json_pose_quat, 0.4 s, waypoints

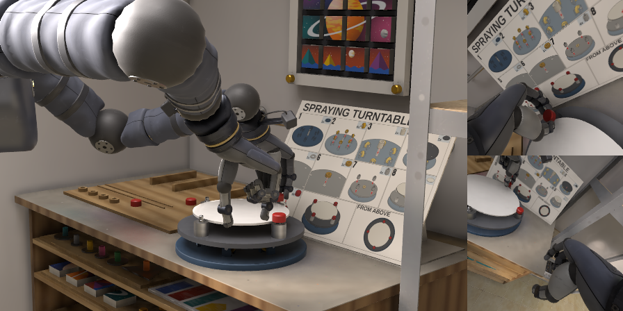R 429 -215 151, 0 0 -100, 97 25 0, 36, tips 15 12 124, 15 81 125, 6 43 75, -10 40 66, -22 39 59. L 624 106 99, 0 0 -100, -87 -50 0, 20, tips 15 -27 124, 24 -62 126, 6 -61 126, -10 -43 56, -22 -41 51. Base. Camera 5 -1280 461, 35 92 -18, 94 -35 1
{"right": {"position": [0.429, -0.215, 0.151], "rotation": [0.000, 0.611, 0.791, -0.002], "gripper": 0.036, "thumb": [0.015, 0.012, 0.124], "index": [0.015, 0.081, 0.125], "middle": [0.006, 0.043, 0.075], "ring": [-0.010, 0.040, 0.066], "little": [-0.022, 0.039, 0.059]}, "left": {"position": [0.624, 0.106, 0.099], "rotation": [0.001, 0.866, -0.501, -0.001], "gripper": 0.020, "thumb": [0.015, -0.027, 0.124], "index": [0.024, -0.062, 0.126], "middle": [0.006, -0.061, 0.126], "ring": [-0.010, -0.043, 0.056], "little": [-0.022, -0.041, 0.051]}, "base": [0.000, 0.000, 0.000]}

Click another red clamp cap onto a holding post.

{"right": {"index": [0.015, 0.082, 0.125], "ring": [-0.010, 0.040, 0.067], "little": [-0.021, 0.039, 0.059]}, "left": {"gripper": 0.028, "thumb": [0.015, -0.023, 0.125], "index": [0.024, -0.067, 0.126], "middle": [0.006, -0.065, 0.126], "little": [-0.021, -0.041, 0.051]}}
